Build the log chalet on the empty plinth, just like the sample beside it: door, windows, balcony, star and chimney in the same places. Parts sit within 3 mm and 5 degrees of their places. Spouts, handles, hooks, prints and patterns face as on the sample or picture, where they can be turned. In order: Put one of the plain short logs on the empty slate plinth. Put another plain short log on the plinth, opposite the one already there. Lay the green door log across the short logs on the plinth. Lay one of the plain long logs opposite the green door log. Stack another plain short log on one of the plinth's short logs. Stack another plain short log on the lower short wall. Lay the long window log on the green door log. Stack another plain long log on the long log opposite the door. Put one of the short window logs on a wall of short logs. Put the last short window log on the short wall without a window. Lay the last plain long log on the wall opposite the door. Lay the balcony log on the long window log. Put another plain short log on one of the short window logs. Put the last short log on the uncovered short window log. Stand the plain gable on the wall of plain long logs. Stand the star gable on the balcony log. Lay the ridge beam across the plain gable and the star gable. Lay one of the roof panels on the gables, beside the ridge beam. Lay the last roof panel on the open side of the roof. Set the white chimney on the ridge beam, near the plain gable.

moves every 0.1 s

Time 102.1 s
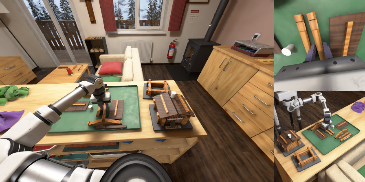C541 R446624349500600501599500513026e412568265

hold
R500500500
hold
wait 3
R501488500
R504475503
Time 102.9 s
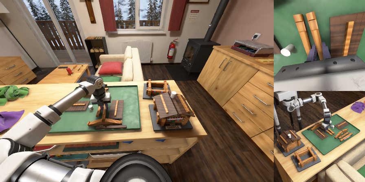C541 R446624349500600501599500513019e412568265

R518468511500497500500
R535470521500493500500
R548477528500486500500
R552483531500480500500
R554488531500477500500
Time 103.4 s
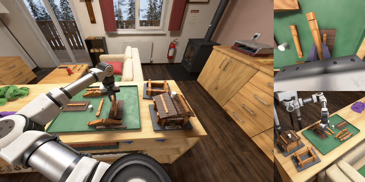C541 R464610359500600501595499530019e418559281

R554489532500476500500
R555490532500476500500
R555490533500476500500
R554490533501476500500
R554490532501476500500
